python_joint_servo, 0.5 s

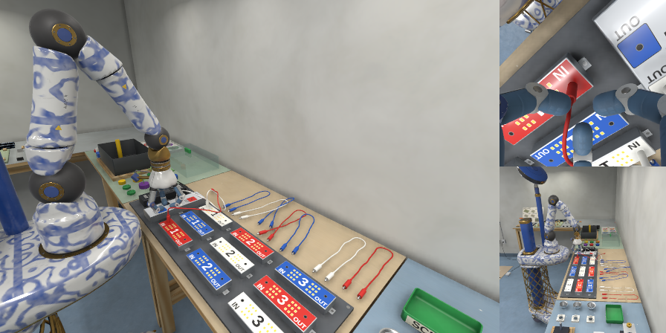R joints 21 7 25 144 -6 30 -9, 324 17 85, 0 0 -100, 95 32 0, 23, tips 0 -20 133, 16 9 133, -18 10 133. Torso joints 569. Base. Camera 53 -718 538, 62 69 -37, 75 -66 1
arm.servo_j([0.363, 0.124, 0.442, 2.516, -0.102, 0.516, -0.163])
arm.gripper.move(0.023)
arm.move_thumb(0.000, -0.020, 0.133)
arm.move_index(0.016, 0.009, 0.133)
arm.move_middle(-0.018, 0.010, 0.133)
torso.move(0.569)
base.move(0.000, 0.000, 0.000)

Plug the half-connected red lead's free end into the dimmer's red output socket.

arm.servo_j([0.349, -0.020, 0.477, 2.439, 0.028, 0.724, -0.221])
arm.gripper.move(0.022)
arm.move_thumb(0.000, -0.019, 0.133)
arm.move_middle(-0.017, 0.009, 0.133)
